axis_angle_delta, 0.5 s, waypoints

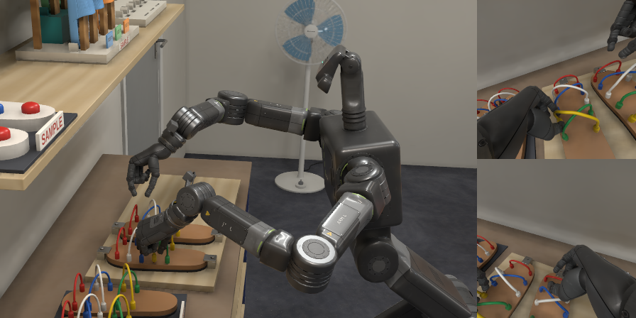R 625 75 152, 7 46 -88, 99 -15 0, 9, tips 15 30 124, 15 64 126, 6 44 74, -10 40 66, -22 39 59. L 580 250 76, 0 -35 -94, -100 1 0, 5, tips 15 -32 125, 16 -60 126, 7 -44 74, -10 -40 66, -21 -39 59. Base. Camera 469 1746 911, -6 -93 -37, -100 5 3

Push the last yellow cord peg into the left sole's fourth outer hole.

right position: 0.0 0.0 0.0; rotation: -0.41 -0.80 0.44 0.1; thumb: 0.0 0.0 0.0; index: 0.0 0.0 0.0; middle: 0.0 0.0 0.0; ring: 0.0 0.0 0.0; little: 0.0 0.0 0.0
left position: -0.1 0.2 -0.1; rotation: 0.14 0.59 0.80 0.1; gripper: 0.1; thumb: 0.1 -1.1 0.0; index: 0.2 1.2 -0.1; middle: -0.1 0.0 0.0; ring: 0.0 0.0 0.0; little: 0.0 0.0 0.0
base: 0.0 0.0 0.0
